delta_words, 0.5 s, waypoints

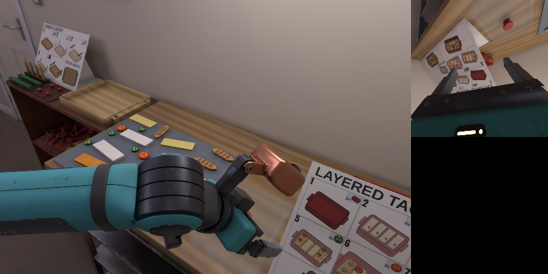R 101 408 311, 61 71 35, -49 -1 87, 104. Camera 620, 2 57 82, 100 -3 0

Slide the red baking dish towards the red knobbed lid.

R right 13 down 2 near 15 tipaway 0
